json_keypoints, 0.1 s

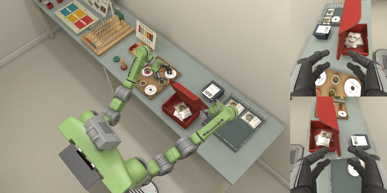R 719 -171 244, 19 62 -76, 98 -9 17, 46, tips 18 -31 147, 18 31 146, -18 31 146, -18 -31 147. L 705 199 243, 25 -60 -76, -97 -18 -18, 46, tips 19 31 147, 18 -31 146, -18 -31 146, -18 31 146. Base. Camera -56 -597 1789, 30 43 -85, 73 -68 -9
{"right": {"points": [696.1, -245.8, 335.0, 687.0, -168.2, 238.1, 751.9, -174.5, 249.6], "thumb": [18.2, -31.3, 146.5], "index": [18.4, 31.0, 146.3], "middle": [-18.4, 30.8, 146.5], "ring": [-18.4, -31.1, 146.7]}, "left": {"points": [675.4, 272.0, 333.6, 673.3, 193.7, 236.8, 737.4, 205.3, 248.7], "thumb": [18.6, 30.7, 146.7], "index": [18.4, -31.5, 146.4], "middle": [-18.4, -30.8, 146.3], "ring": [-18.4, 31.1, 146.3]}, "base": [0.0, 0.0, 0.000]}

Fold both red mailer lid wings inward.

{"right": {"points": [698.3, -239.8, 327.9, 692.8, -162.5, 231.7, 750.4, -168.3, 241.7], "thumb": [18.1, -25.8, 146.5], "index": [18.4, 26.0, 146.3], "middle": [-18.4, 25.3, 146.5], "ring": [-18.4, -27.1, 146.7]}, "left": {"points": [679.2, 265.9, 327.1, 679.4, 188.3, 230.9, 737.0, 198.7, 240.9], "thumb": [18.6, 26.7, 146.7], "index": [18.4, -26.5, 146.4], "middle": [-18.4, -25.8, 146.3], "ring": [-18.4, 26.1, 146.3]}}
